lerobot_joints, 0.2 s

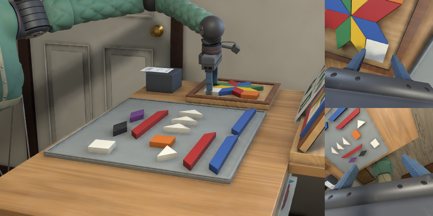R joints 120 30 -91 87 -65 104 -120, 774 -78 448, 0 0 -100, 0 -100 0, 110. L joints 115 74 -121 106 88 -89 49, 686 578 62, -5 15 -99, 33 -93 -16, 64. Torso joints 531. Camera 1659 -901 508, -60 74 -29, 77 63 0
{"right_j1.pos": 119.7, "right_j2.pos": 29.9, "right_j3.pos": -91.1, "right_j4.pos": 86.9, "right_j5.pos": -64.9, "right_j6.pos": 104.5, "right_j7.pos": -120.0, "right_grip.pos": 100, "left_j1.pos": 115.4, "left_j2.pos": 74.2, "left_j3.pos": -120.8, "left_j4.pos": 105.8, "left_j5.pos": 88.4, "left_j6.pos": -88.9, "left_j7.pos": 49.3, "left_grip.pos": 58, "t1.pos": 531.0}

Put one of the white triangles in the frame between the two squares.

{"right_j1.pos": 119.7, "right_j2.pos": 29.9, "right_j3.pos": -91.0, "right_j4.pos": 86.7, "right_j5.pos": -64.8, "right_j6.pos": 104.6, "right_j7.pos": -120.1, "right_grip.pos": 100, "left_j1.pos": 116.2, "left_j2.pos": 70.9, "left_j3.pos": -121.0, "left_j4.pos": 106.3, "left_j5.pos": 90.8, "left_j6.pos": -88.2, "left_j7.pos": 53.3, "left_grip.pos": 58, "t1.pos": 529.3}
